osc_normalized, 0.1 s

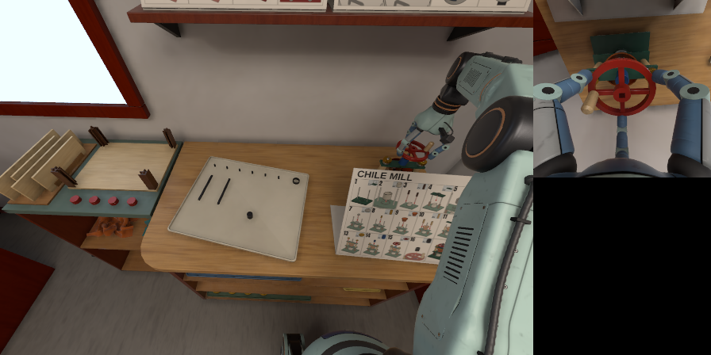R 590 -245 222, 1 1 -100, 58 82 1, 93, tips 0 -54 147, 47 27 146, -48 27 146. Base. Camera 46 214 701, 63 3 -77, 5 -100 0

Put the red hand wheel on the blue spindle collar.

[0.000, 0.000, -0.013, 0.000, 0.000, 0.000, -0.10, 0.000, 0.000, 0.000, 0.000, 0.000, 0.000, 0.000, 0.000, 0.000, 0.000, 0.000, 0.000]
